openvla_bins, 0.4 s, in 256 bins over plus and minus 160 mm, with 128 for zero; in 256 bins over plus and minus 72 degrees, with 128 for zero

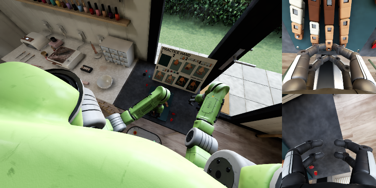R 426 89 743, 0 44 90, 77 57 -29, 25, tips 18 -21 130, 18 20 130, -18 20 131, -18 -20 130. L 101 159 735, -7 63 77, 94 30 -16, 12, tips 19 13 146, 18 -15 146, -18 -5 145, -18 5 145. Base. Camera 765, 0 -44 -90

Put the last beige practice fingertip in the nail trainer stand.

128 128 128 128 128 128 50 128 128 128 128 128 128 128 128 128 128 128 128 128 128 128 128 128 128 31 128 143 133 128 107 136 128 109 137 128 147 137 128 128 128
